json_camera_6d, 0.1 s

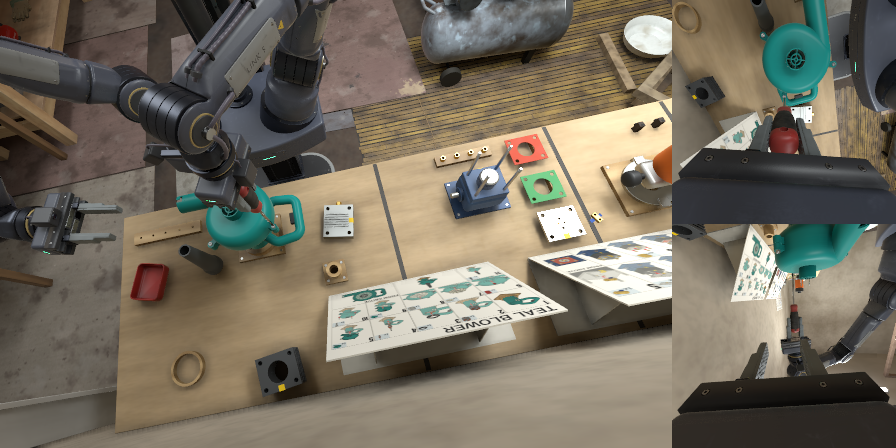R -429 -2 640, 100 -2 -3, 0 -94 35, 45. L -163 -51 614, 10 34 94, 16 -93 32, 32. Base. Camera 888, -10 -34 -93
{"right": {"position": [-0.429, -0.002, 0.640], "rotation": [0.036, 0.351, 0.936, -0.005, -0.936, 0.351], "gripper": 0.045}, "left": {"position": [-0.163, -0.051, 0.614], "rotation": [-0.982, -0.116, 0.152, 0.159, -0.934, 0.319], "gripper": 0.032}, "base": [0.000, 0.000, 0.000]}

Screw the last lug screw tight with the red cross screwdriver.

{"right": {"position": [-0.429, -0.002, 0.640], "rotation": [0.036, 0.351, 0.936, -0.005, -0.936, 0.352], "gripper": 0.045}, "left": {"position": [-0.163, -0.050, 0.613], "rotation": [-0.936, 0.351, -0.026, -0.336, -0.870, 0.360], "gripper": 0.028}, "base": [0.000, 0.000, 0.000]}
